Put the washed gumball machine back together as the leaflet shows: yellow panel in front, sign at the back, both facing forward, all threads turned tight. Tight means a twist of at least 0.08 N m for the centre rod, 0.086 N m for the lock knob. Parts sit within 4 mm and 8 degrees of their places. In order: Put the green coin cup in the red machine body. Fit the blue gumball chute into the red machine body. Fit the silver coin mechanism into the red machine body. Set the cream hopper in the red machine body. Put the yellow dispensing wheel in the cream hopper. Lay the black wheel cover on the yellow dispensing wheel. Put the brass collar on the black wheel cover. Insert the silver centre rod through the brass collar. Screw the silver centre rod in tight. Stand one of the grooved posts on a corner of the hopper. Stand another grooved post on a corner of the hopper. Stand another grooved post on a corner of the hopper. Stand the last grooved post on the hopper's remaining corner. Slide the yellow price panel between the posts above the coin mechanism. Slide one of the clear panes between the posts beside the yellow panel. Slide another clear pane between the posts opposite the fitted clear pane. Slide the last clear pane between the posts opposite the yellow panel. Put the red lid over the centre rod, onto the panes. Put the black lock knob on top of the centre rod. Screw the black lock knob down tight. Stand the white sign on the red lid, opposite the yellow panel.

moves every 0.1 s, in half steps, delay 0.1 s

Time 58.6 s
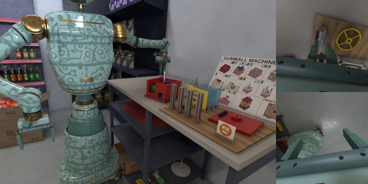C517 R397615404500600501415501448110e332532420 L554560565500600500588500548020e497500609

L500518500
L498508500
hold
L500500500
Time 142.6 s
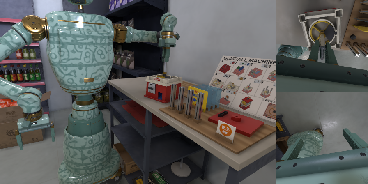C517 R397615404500600501415501448110e332532420 L546528489500600500537500407017e547491559

L502500500500522500500
hold
hold
hold
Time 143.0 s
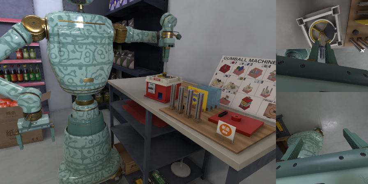C517 R397615404500600501415501448110e332532420 L546528489500600500525500403017e547492559

hold
R500480500 L502498500500502500513
R500456500 L502496500
R500432500 L502478500
R500416500 L498458502500500500500
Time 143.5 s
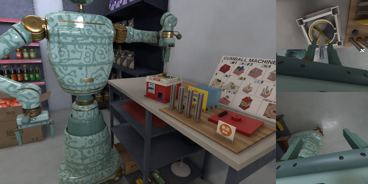C517 R397609404500600500415501448110e331530419 L547527489500600500525500403030e547491559

R500402500 L498432502
R500394502 L501420494
R500390500 L505434458e514466445
R498390500 L509460421e515464419
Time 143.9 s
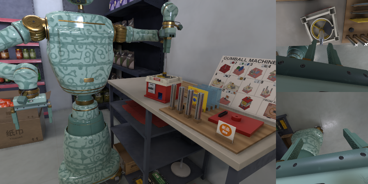C517 R397588404501600500415501448110e327521416 L547513488500600500525500403030e548488555

R498392498 L512480397e511466403
R500392500 L510490392e505468404
R500402502 L511496403e498472411
R500418502 L510498417e494478429
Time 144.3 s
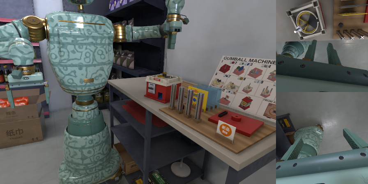C517 R397565404501600500415500448110e325511412 L549509467500600501525501403030e550481536

R500436500 L508498434e492480445
R500458500 L505500456
R500476500 L503498476
hold
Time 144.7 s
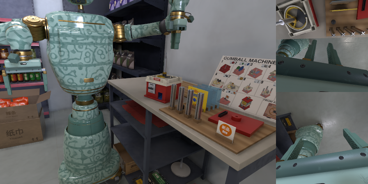C517 R397553403500600500415500448110e325504410 L551508455500600501525501403030e549476524

hold
hold
hold
R500498500
R500486500e500480500 L498488502e498482504
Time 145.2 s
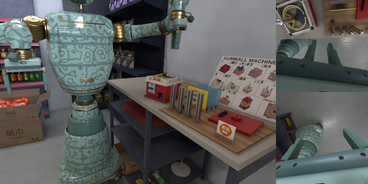C517 R397553404500600501415500448110e325504410 L551508454500600500525500403030e549476523

R500470502e498454502 L498470502e493458507
R498456502e498438504 L498452502e491442507
R498450502e498436504 L498448504e489440505
R500452500e500442504 L500452502e492446503
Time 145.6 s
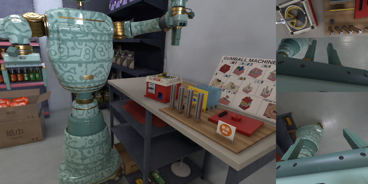C517 R397547404500600500415500447110e325496410 L551502455500600500525500403030e548469524

R502462500e500450504 L502462498e492454501
R500478500e500466502 L500480498e496472500
Re500486500 L500496500e498490500
R500500500
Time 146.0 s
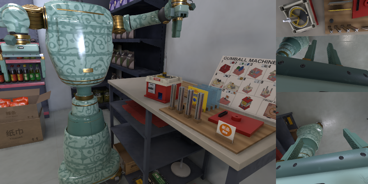C517 R397539404500600501415500447110e325485411 L551494455500600500525500403030e546459524

hold
hold
hold
B500500502
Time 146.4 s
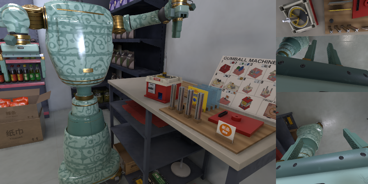C517 R397539403500600501415500447110e325485411 L551495454500600500525500403030e546459524

B501499506
B503497513
B505495520
B506494528
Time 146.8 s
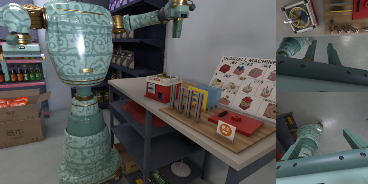C517 R399539403500600500416500446110e327485408 L552495457500600500527500404030e546459526

B508492534
B509491541
B511490548
B512488553
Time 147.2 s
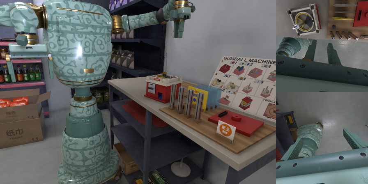C517 R410539397500600500422500438110e337485396 L556495466500600500536500407030e543459534

B513487559
B514486564
B516485569
B517485573
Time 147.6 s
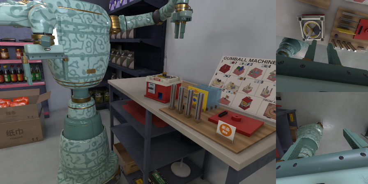C517 R429539391500600500433500425110e357485377 L562495484500600500551500414030e537459549

B518484576
L500500500 B519483579
B519483582
B519482584
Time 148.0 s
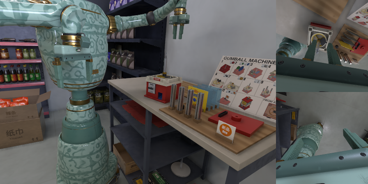C517 R456539388500600500452500412110e389485359 L564495508500600500569500428030e526459566

B520482586
B520482586
B520482586
B520482586
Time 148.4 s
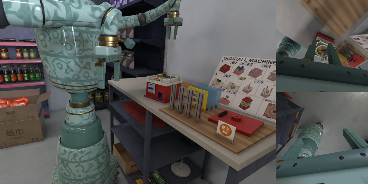C517 R485539392500600500475500403110e428485347 L560495535500600500585500447030e509459582

B520482585
B519482583
B519483581
B518484577
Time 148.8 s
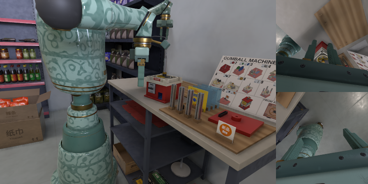C517 R513539403499600500500500400110e469485345 L550495560500600500596500470030e488459593

B517485573
B516485570
R498498500 B515486566
B514487561
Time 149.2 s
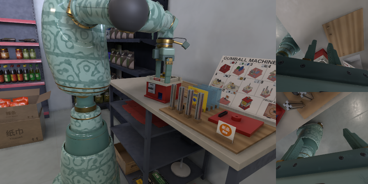C517 R534539418499600500522500402110e504485352 L536495580500600500600500492030e469459598

B512488554
B511489549
B510490543
B508492536
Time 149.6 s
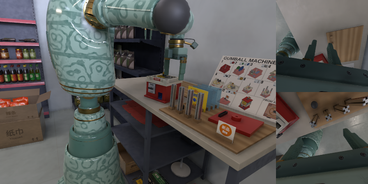C517 R548539432499600500538500408110e529485362 L522495592500600500600500509030e453459599

B507494529
B505495523
B503496516
B502498508
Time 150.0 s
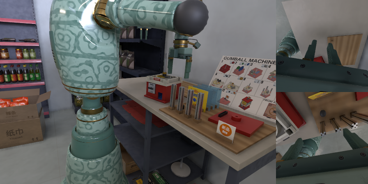C517 R554539441499600500546500411110e542485369 L515495598500600500598500518030e445459598

hold
hold
hold
hold
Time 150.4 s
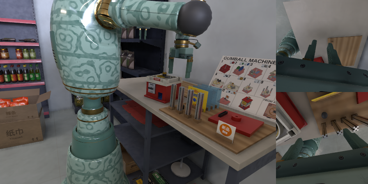C517 R555539442500600500548500412110e544485370 L513495599500600500598500519030e444459598

hold
R487508490500496500460
R476516481500494500460
R472518477500494500460
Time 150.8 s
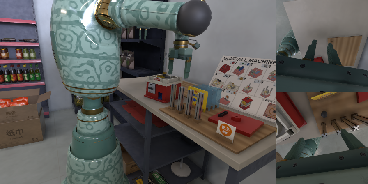C517 R554540441500600500549500413083e543485370 L513495599500600500598500519030e444459598

R476514479500494500466
R487508488500496502500
hold
R498500500
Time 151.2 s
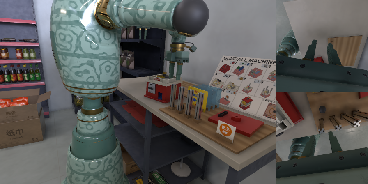C517 R550543438499600500552500415036e540485366 L513495599500600500598500519030e444459598

hold
R500502500
R502516500500500498500
R504534502
R502544502
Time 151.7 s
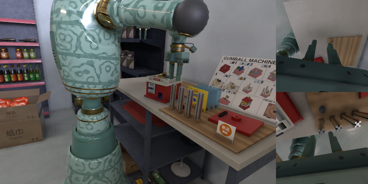C517 R550544438499600500552500415036e540486366 L513495599500600500598500519030e444459598

R500546502
R500536500
R500526498
hold
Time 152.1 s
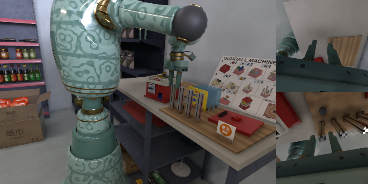C517 R550554438499600500552500415036e540490367 L513495599500600500598500519030e444459598

R498504500
hold
hold
R500498500500500500464
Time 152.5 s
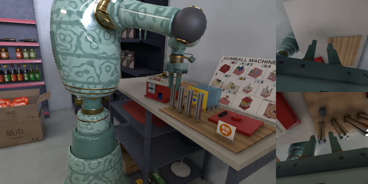C517 R550555438500600500552500415036e540490367 L513495599500600500598500519030e444459598

hold
hold
hold
R498496500
R498478500
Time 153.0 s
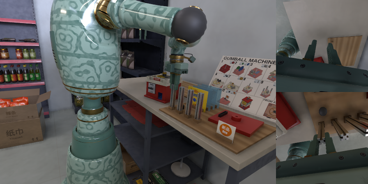C517 R550555438499600500552500415017e540490367 L513495599500600500598500519030e444459598

R500456498
R502430500500498500500
R502412504500494500500
R510402517500494500500
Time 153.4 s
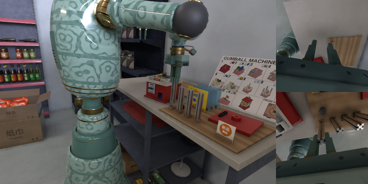C517 R550544438500600500553500415017e540487366 L513495599500600500598500519030e444459598

R522402533500494500500
R536416556500494500500
R546436576500494500500
R550456592500492500500
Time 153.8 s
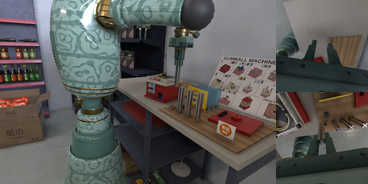C517 R556525447500600500557500418017e546481373 L513495599500600501598500519030e444459598

R547468600500494500500
R536474603500494498500
R524476607500494498500
R506476609502494498500
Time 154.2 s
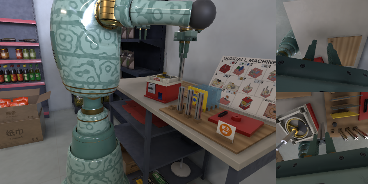C517 R565519468499600499561500421017e557478394 L513495599500600501598500519030e444459598

R487476609502494498500
R470476607502492498500e506488603
R454478603502492498500e499488599
R442484598502494498500e493490596
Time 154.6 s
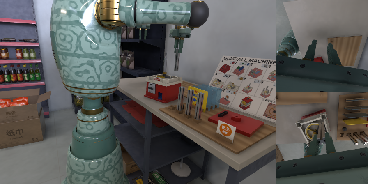C517 R561514491499600499565500424017e560475417 L513495599500600500598500519030e444459598

R437494591502494500500
R441514578502494500500
R451528561502496500500
R470538535502496500500
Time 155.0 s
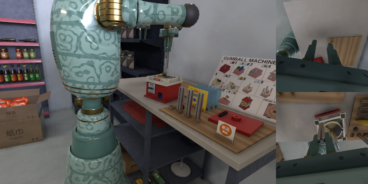C517 R549515509500600499568500427017e558473436 L513495599500600500598500519030e444459598

R486536517
R494524503
R498508500500500500500
hold
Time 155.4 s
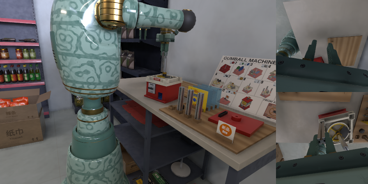C517 R546521512500600500569500428017e556478441 L513495599500600500598500519030e444459598

hold
R498500500
R498504500
R498508498
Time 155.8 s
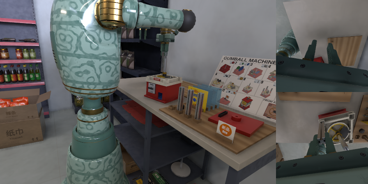C517 R546521512500600500569500428017e556478441 L513495599500600500598500519030e444459598

R500510498498500500500
R500510498
R498512500
R498512500
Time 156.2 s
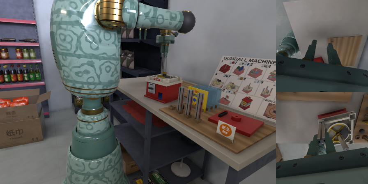C517 R546523512500600499569500427017e556479441 L513495599500600500598500519030e444459598

R500510500
R500510498
R498510498e498516500
R498510500
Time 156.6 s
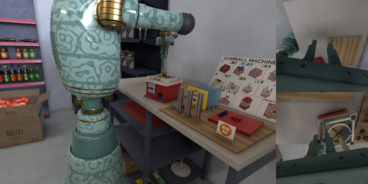C517 R546526512500600499569499427017e556481441 L513495599500600500598500519030e444459598

R498510500
R500510500
R500506500
hold
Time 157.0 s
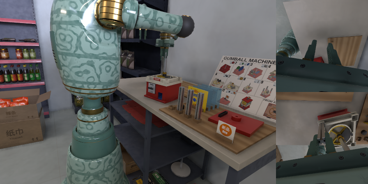C517 R546528512500600499569499427017e556483441 L513495599500600500598500519030e444459598

hold
R498500498500500500513
hold
hold
hold
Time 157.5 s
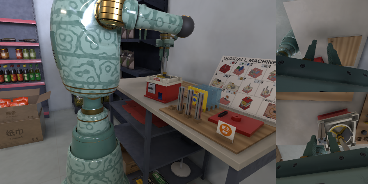C517 R546528512500600499569499428030e556484441 L513495599500600500598500519030e444459598

R500490500
R500472500
R505458491
R524458469502502500500
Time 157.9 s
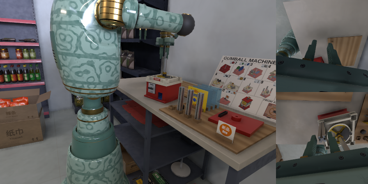C517 R546525512500600499569499428030e556482441 L513495599500600500598500519030e444459598

R545468445504504500500
R559486424504506500500e517502419
R563498411504508500500e513516407
R559506404504506500500e507518402
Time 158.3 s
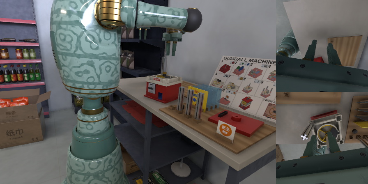C517 R556520499500600502566502425030e559478429 L513495599500600500598500519030e444459598

R554506400502506498500e500516399
R544506396500506498500
R532506393498506500500
R517508389498506502500
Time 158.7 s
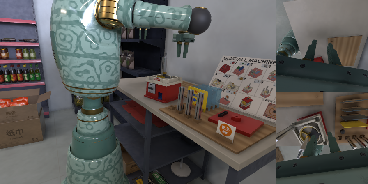C517 R567521478501600504563503422030e559482408 L513495599500600500598500519030e444459598

R503506386498506500500
R489506386498506500500
R477506389496508502500
R466508389496508502500
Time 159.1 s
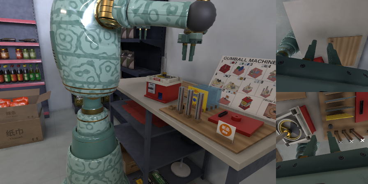C517 R568522454501600503559502420030e553481385 L513495599500600500598500519030e444459598

R460518395496506502500
R457538404498506502500
R461556419498506502500
R474568445498506502500
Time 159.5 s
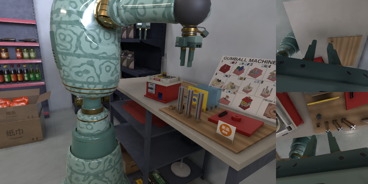C517 R560528433501600502555501417030e540479365 L513495599500600500598500519030e444459598

R485568470498504502500
R491558487498504502500
R496538496
R498516500
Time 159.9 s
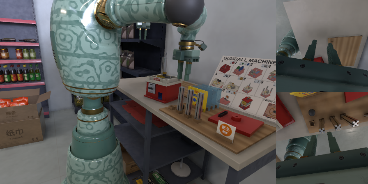C517 R557542427499600500552501415030e533480358 L513495599500600500598500519030e444459598

hold
hold
R500500500
R500500500500500500506
R500514500
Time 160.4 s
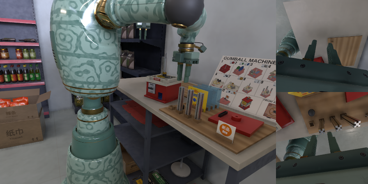C517 R557543427500600500552501415030e533481358 L513495599500600500598500519030e444459598

R502530502
R502544502
R500548500
R498540498
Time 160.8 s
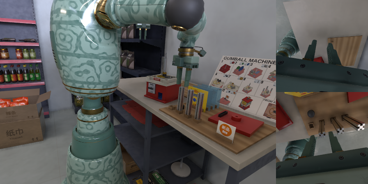C517 R557549427499600500552501415036e534483359 L513495599500600500598500519030e444459598

R498528500
R500516500
hold
hold
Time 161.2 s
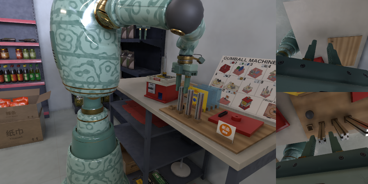C517 R557555427499600500552501415036e534485360 L513495599500600500598500519030e444459598

hold
hold
R498498500500500500464
hold
hold
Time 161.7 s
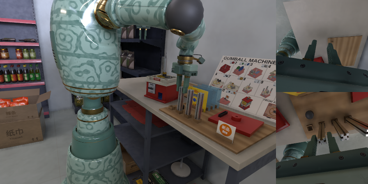C517 R557555427499600500552501415017e534485360 L513495599500600500598500519030e444459598

hold
hold
R500484500
R498464500
R484452512500498500500
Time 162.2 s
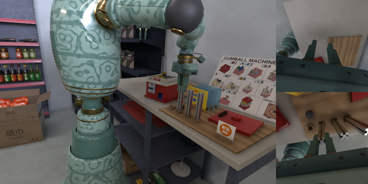C517 R557553427499600500552501415017e534485360 L513495599500600500598500519030e444459598

R466446530500496500500
R448446548500494500500
R437450559498494500500
R434452567498492500500
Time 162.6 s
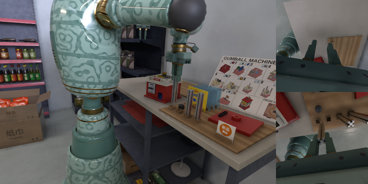C517 R549542435500600500555500416017e536483361 L513495599500600500598500519030e444459598

R438452569500492500500
R441452574500494502500
R445452576500494502500
R452452581500492502500
